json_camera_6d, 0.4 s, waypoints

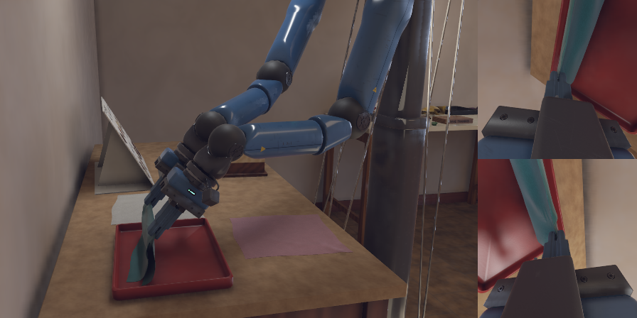R -206 98 1072, -64 77 4, -74 -59 -32, 2. L -165 140 903, -64 77 4, 74 59 32, 2. Base. Camera 460, 1 -97 -24
{"right": {"position": [-0.206, 0.098, 1.072], "rotation": [0.222, 0.231, -0.947, -0.739, -0.594, -0.318], "gripper": 0.002}, "left": {"position": [-0.165, 0.140, 0.903], "rotation": [-0.225, -0.236, 0.945, 0.736, 0.594, 0.323], "gripper": 0.002}, "base": [0.000, 0.000, 0.000]}

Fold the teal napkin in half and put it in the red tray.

{"right": {"position": [-0.204, 0.100, 1.074], "rotation": [0.231, 0.240, -0.943, -0.737, -0.589, -0.330], "gripper": 0.000}, "left": {"position": [-0.164, 0.142, 0.904], "rotation": [-0.226, -0.236, 0.945, 0.736, 0.594, 0.324], "gripper": 0.004}, "base": [0.000, 0.000, 0.000]}
